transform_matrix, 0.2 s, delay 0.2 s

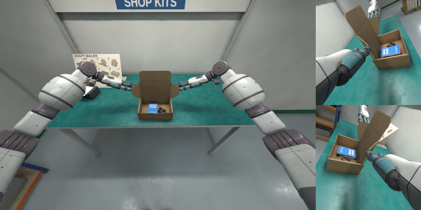R 766 -238 930, -6 10 -99, 43 90 6, 36, tips 75 127 92, 37 177 120, 6 190 126. L 759 273 933, -5 -9 -99, -45 89 -6, 35, tips 73 -128 92, 38 -177 119, 6 -189 126. Base. Head 0 48. Camera 185 0 1457, 67 0 -74, 0 -100 0
right matrix: -0.902 0.428 -0.060 0.766 0.421 0.902 0.096 -0.238 0.095 0.061 -0.994 0.930; gripper: 0.036; thumb: 0.075 0.127 0.092; index: 0.037 0.177 0.120; middle: 0.006 0.190 0.126
left matrix: -0.890 -0.452 -0.050 0.759 -0.447 0.890 -0.095 0.273 0.088 -0.062 -0.994 0.933; gripper: 0.035; thumb: 0.073 -0.128 0.092; index: 0.038 -0.177 0.119; middle: 0.006 -0.189 0.126
base: 0.000 0.000 0.000
head: 0.000 0.836

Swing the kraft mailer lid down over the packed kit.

right matrix: -0.897 0.436 -0.068 0.775 0.429 0.898 0.096 -0.191 0.103 0.057 -0.993 0.930; gripper: 0.035; thumb: 0.072 0.128 0.092; index: 0.037 0.177 0.119; middle: 0.006 0.189 0.126
left matrix: -0.892 -0.448 -0.060 0.772 -0.443 0.893 -0.086 0.230 0.092 -0.050 -0.994 0.932; gripper: 0.034; middle: 0.006 -0.190 0.126
head: 0.000 0.834
